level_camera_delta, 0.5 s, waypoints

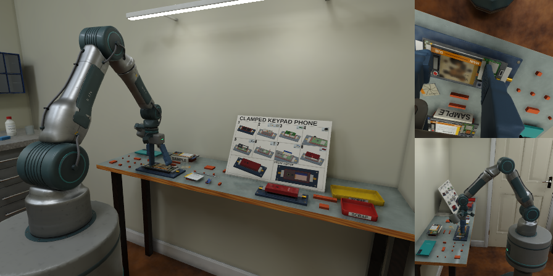R -262 365 1081, -1 100 0, -90 -1 44, 85. Base. Camera 405, 0 22 98, 100 -1 0

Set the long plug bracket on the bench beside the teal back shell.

R499492501 B500500500
